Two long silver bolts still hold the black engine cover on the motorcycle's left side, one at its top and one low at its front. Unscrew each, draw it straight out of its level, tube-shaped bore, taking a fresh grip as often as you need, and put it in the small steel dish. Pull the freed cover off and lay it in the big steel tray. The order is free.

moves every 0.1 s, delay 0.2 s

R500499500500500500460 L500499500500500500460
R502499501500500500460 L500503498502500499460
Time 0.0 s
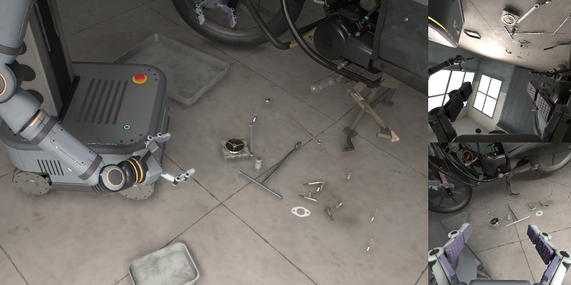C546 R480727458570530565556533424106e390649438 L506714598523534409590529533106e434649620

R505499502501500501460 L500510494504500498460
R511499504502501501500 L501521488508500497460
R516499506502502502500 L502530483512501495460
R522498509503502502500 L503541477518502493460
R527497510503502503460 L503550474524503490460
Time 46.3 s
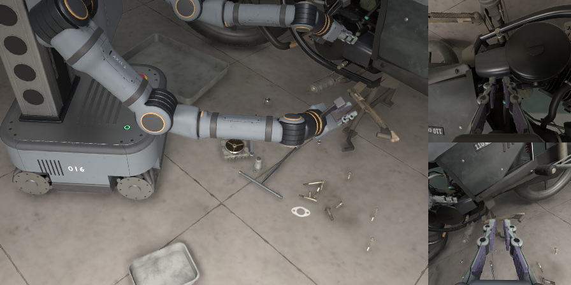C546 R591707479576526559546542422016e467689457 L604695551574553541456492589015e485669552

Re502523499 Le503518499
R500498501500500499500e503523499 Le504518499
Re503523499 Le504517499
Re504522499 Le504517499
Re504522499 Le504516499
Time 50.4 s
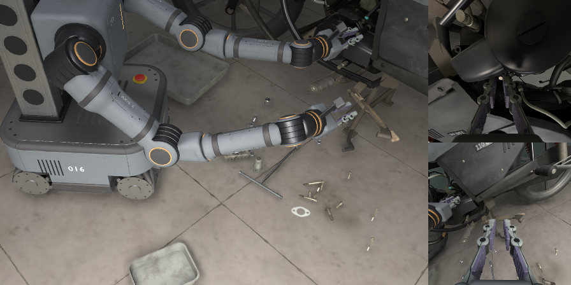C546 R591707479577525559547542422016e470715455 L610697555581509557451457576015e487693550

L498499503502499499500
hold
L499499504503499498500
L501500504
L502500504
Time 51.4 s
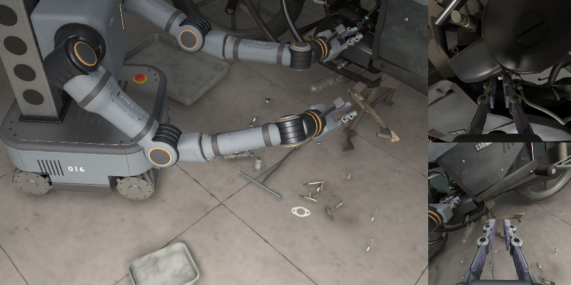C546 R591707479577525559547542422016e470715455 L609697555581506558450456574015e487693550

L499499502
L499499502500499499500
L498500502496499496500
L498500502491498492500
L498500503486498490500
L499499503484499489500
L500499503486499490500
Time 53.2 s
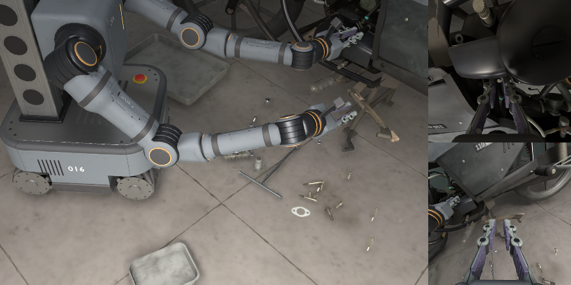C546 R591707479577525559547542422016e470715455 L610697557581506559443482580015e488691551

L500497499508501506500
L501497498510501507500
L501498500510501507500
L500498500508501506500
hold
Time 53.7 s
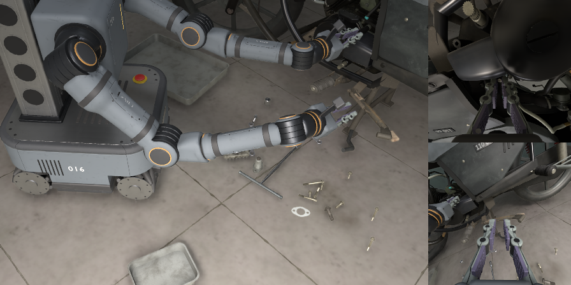C546 R591707479577525559547542422016e470715455 L610697556580506559445469578008e488691550

hold
hold
hold
L500498500496501497500
L500497501492500493500
L500497501488500490500
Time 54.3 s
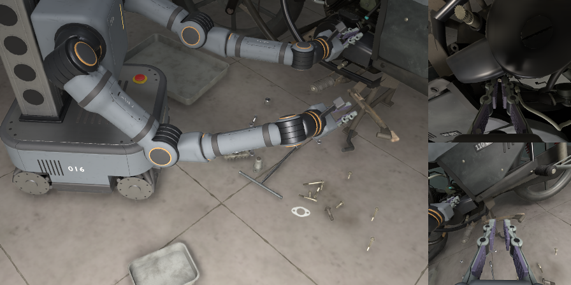C546 R591707479577525559547542422016e470715455 L610697556580506559447463576007e488690550

L499497501485500488500
L499498502483500488500
L499498502483499487500
L499498502484499488500
L499498502484499488500
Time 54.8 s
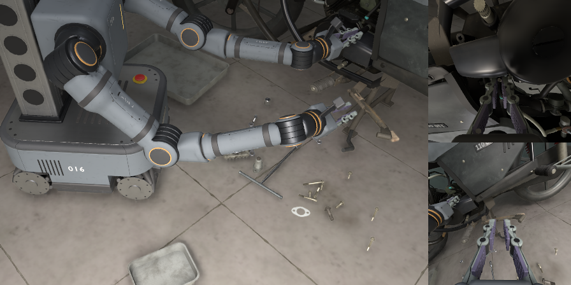C546 R591707479577525559547542422016e470715455 L610697556581506558443485581008e488692550

L499499502485499490500
L499499502487499491500
L499499501491500494500
hold
hold
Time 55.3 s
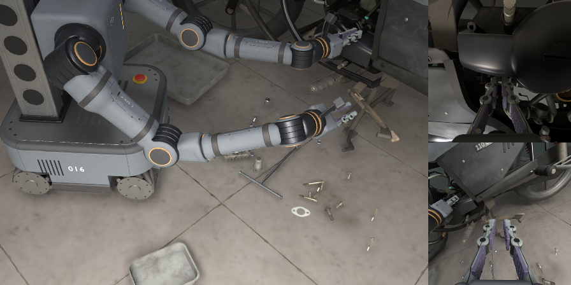C546 R591707479577525559547542422016e470715455 L610697557581506559441511580008e488692550

hold
L500499501501500500518
hold
L499499501501500501500
L499499501
L497498499499501504500
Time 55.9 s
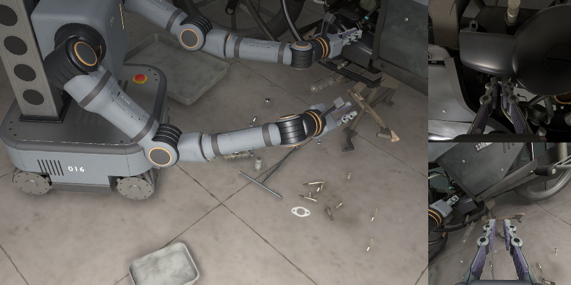C546 R591707479577525559547542422016e470715455 L610697556581505559441513580013e487692550

L495499497498502508500
L492498495495503513500
L491498494494505518500
L491497493493507520500
L492497493493509520500
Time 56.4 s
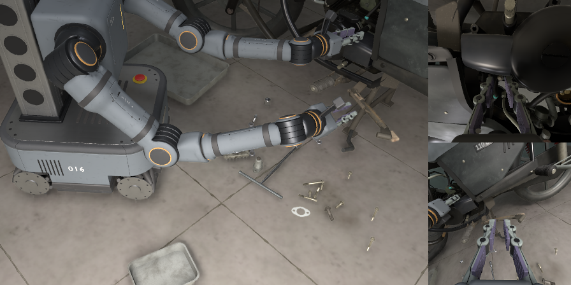C546 R591707479577525559547542422016e470715455 L609696556581513557442510581026e486694550

L494496493494509519500
L495497495496508517500
L497497497498506511500
L498498499499503506500
hold
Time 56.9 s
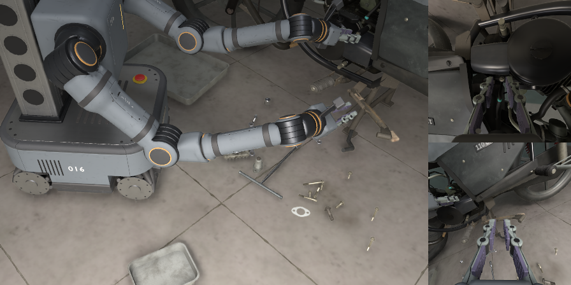C546 R591707479577525559547542422016e470715455 L606696553579541545449502586026e486694550

hold
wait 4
L500499501
hold
hold
hold
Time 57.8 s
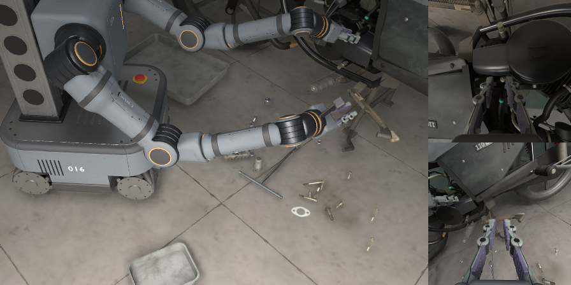C546 R591707479577525559547542422016e470715455 L606695553578546543452500588026e487693550

hold
R499493500e500494500 L499494501e500495501
R499485500e500486500 L499485501e500486501
R499476500e501477500 L499476500e500477501
R500471500e501473500 L499471500e501472500
R500472501e501473501 L499472500e501472500
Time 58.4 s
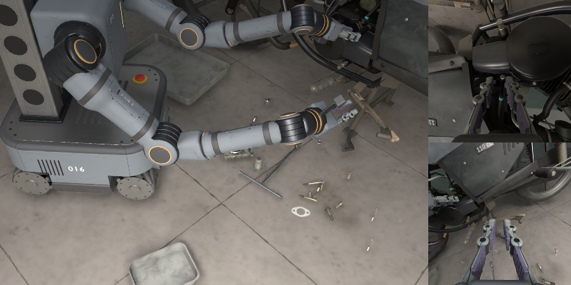C546 R591704479577525559547542422016e470714455 L606693553578546543452500588026e487691550

R500477501e500476501 L499477500e500477501
hold
R499494500
hold
L500498501
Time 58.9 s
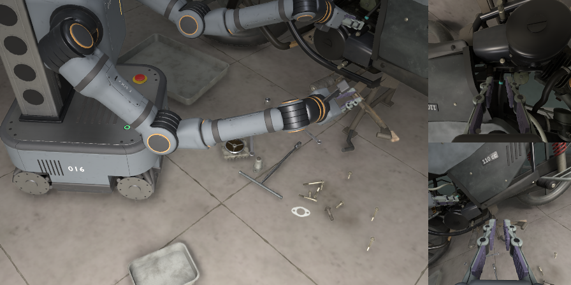C546 R591695479577525559547541422016e470703455 L606684553578546543452500588026e487681550

hold
hold
R496506502498499500512
R493514504497498501500
R488526507494496501500
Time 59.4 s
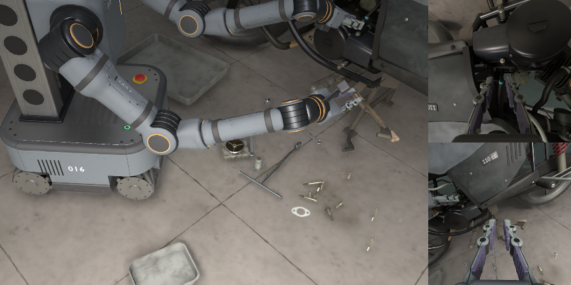C546 R591695479577525559547541422016e470704455 L606683553578546543452500588026e487681550

R484534510492495502500
R479545513490493502500
R476552515489492502500
R474557515488491502500
R473558515487491503500
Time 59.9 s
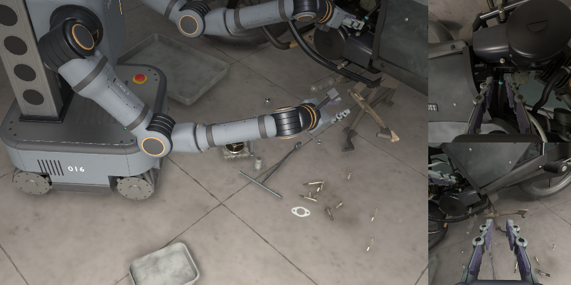C546 R585709482572533561551534421028e466708456 L606683553578546543452500588026e487681550

R473559515487491503500
R472559516486491503500
R472559515486491503500
R473558515487491503500
R473558515487491503500
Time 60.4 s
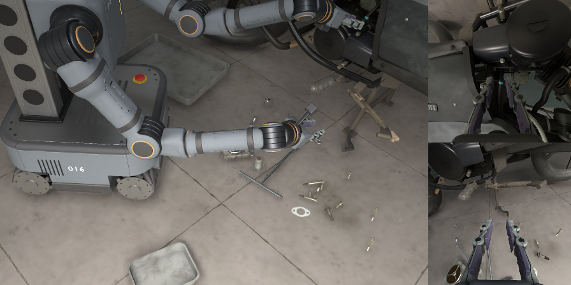C546 R573734489562547562560521423028e458714460 L606683553578546543452500588026e487681550

R473559515487491503500
R473559516487491503500
R473558515487491503500
R474556515487491503500
R476551513488492503500
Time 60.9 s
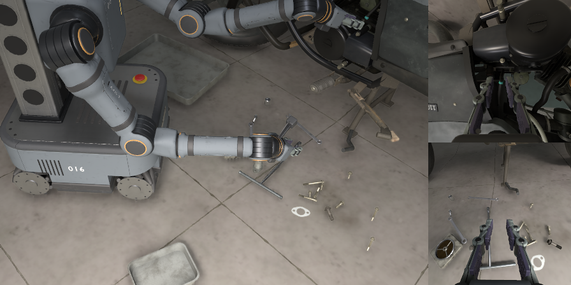C546 R561763496551563559570509430028e451719468 L606683553578546543452500588026e487681550

R479544511490493502500
R483536509492495502500
R487527507493496501500
R490519505495497501500
R494511503
